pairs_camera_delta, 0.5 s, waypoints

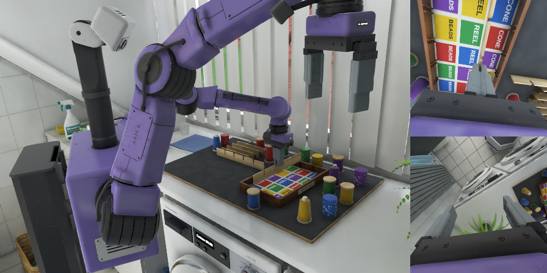R 202 -63 521, 7 94 33, -32 -29 90, 94. L 278 98 1253, 7 94 33, -65 -21 73, 3. Base. Camera 622, -7 -94 -33

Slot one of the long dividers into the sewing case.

R: position x=+0 y=+0 z=+0 | L: position x=+1 y=+3 z=+2 rotation rx=+0.2 ry=-0.1 rz=-0.2 grip=-3 | base forward=+0 left=+0 turn_left=+0.0
